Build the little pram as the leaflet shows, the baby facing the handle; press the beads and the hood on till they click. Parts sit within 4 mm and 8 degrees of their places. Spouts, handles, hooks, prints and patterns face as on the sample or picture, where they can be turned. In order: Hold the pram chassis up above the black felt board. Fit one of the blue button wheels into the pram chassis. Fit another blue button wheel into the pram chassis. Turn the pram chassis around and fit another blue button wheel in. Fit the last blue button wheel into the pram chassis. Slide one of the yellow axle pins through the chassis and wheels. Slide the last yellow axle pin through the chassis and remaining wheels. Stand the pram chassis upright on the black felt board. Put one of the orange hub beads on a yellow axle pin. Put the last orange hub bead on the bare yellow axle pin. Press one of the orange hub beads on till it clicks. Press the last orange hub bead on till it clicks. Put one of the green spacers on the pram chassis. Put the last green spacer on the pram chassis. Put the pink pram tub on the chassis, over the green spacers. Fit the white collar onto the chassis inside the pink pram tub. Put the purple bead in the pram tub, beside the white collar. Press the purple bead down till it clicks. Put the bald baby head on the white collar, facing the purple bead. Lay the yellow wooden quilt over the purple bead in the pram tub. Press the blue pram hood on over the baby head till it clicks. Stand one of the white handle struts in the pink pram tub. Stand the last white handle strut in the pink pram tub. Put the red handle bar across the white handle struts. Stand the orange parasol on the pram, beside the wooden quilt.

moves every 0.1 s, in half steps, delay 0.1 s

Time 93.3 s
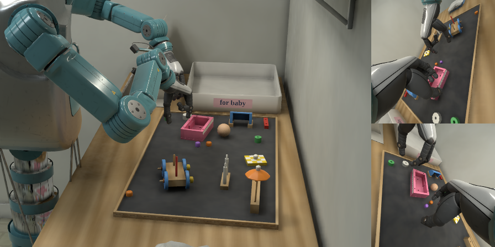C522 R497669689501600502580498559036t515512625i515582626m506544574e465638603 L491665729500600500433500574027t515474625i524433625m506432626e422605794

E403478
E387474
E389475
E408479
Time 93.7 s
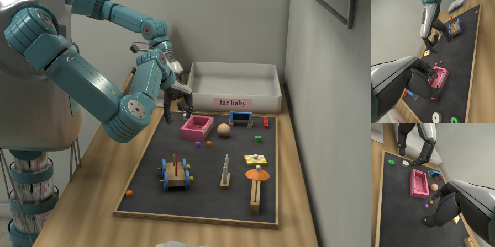C522 R497669689501600502580498559036t515512625i515582626m506544574e465638603 L491665729500600500433500574027t515474625i524433625m506432626e422605794

E442487
hold
hold
hold
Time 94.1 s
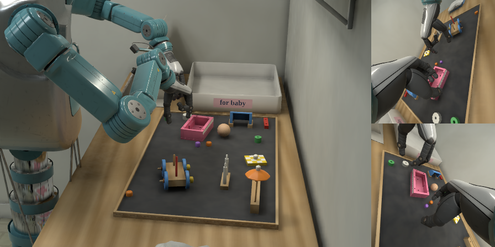C522 R497669689501600502580498559036t515512625i515582626m506544574e465638603 L491665729500600500433500574027t515474625i524433625m506432626e422605794

hold
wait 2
R508504499506502503500t501502500i500498500
R516506499511502506500t501507500i500493500
R527512496520504511500t500511500i500489500
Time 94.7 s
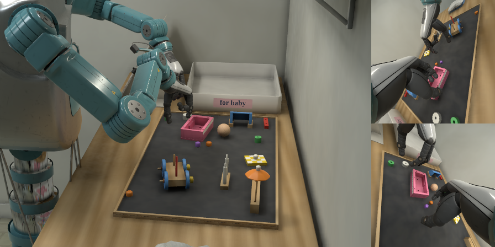C522 R497669689500600504581498559036t515512625i515582626m506544574e465638603 L491665729500600500433500574027t515474625i524433625m506432626e422605794

R537516494528506517500t500511500i500488500
R544518493531506519500t500502499i500497499
R546518493531506519500t501508498i501491498m500500498
R543520495533506520500t500502500i500497500m500499500
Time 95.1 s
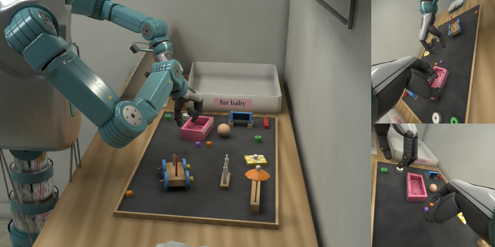C522 R506673689488596525583496555020t515522624i516571625m506544574e462640597 L491665729500600500433500574027t515474625i524433625m506432626e422605794

R543520495533506520500m500500501
R543520495531506519500t499500500i499500500m500500501
R543522495531506521500t500510498i501490498m500500498
R543522497531506521500t500502500i500498500m500501500
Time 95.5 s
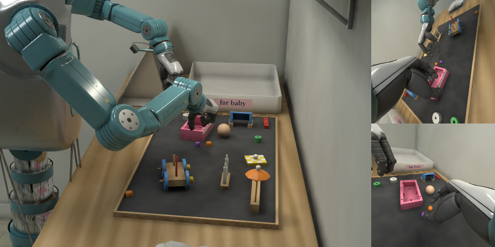C522 R513676689477586545586497551015t515525624i516567625m506543574e461641595 L491665729500600500433500574027t515474625i524433625m506432626e422605794

R543522495529506519500t501506499i501494499m500500498
R539532496527504519500t500496501i499506501m500500501
R533542497524504516500
R518540499515502510500
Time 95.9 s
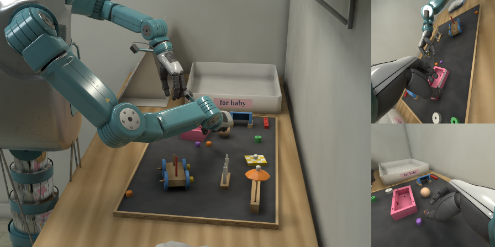C522 R523682689466568565588499547010t516529624i516564625m506543573e462641603 L491665729500600501433500574027t515474625i524433625m506432626e422605794

R504530501
R500514500
hold
Rt500499500
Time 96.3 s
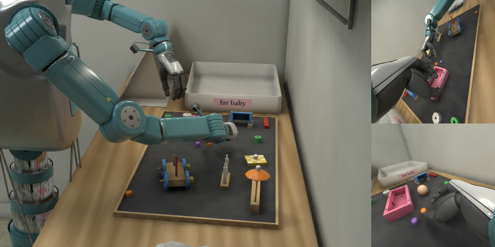C522 R524687689464564568588500547014t515527624i515568625m506543574e462641606 L491665729500600500433500574027t515474625i524433625m506432626e422605794

hold
hold
R494512513500502500500
R488524526
R485526530
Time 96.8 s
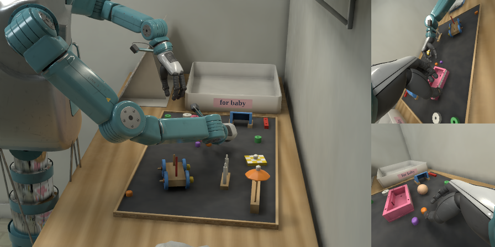C522 R523690691465564568589500546015t515526624i515568625m506543574e461642608 L491665729500600500433500574027t515474625i524433625m506432626e422605794

R488522524
R494512513
hold
R500502500
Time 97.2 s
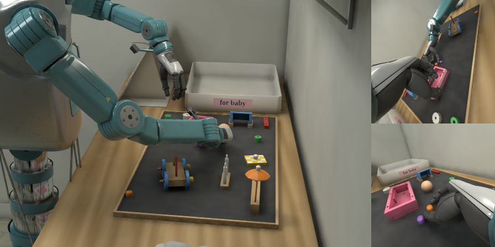C522 R521693695465564568589500546015t516526624i515567625m506543574e461642612 L491665729500600500433500574027t515474625i524433625m506432626e422605794

Rt500502500i500498500
Rt500504500i500495500
hold
Rt499504500i500495500
Rt499504500i500494500
Ri500494500
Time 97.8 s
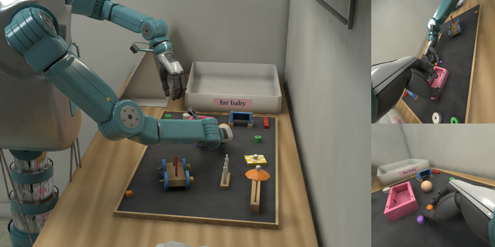C522 R522693695465564568589500546008t516530624i516563626m506543574e461642612 L491665729500600500433500574027t515474625i524433625m506432626e422605794

Rt499504500i500493500
Rt500501500i501496499
Rt500505498i501493497m500500499
Rt501509497i502490496m500500497
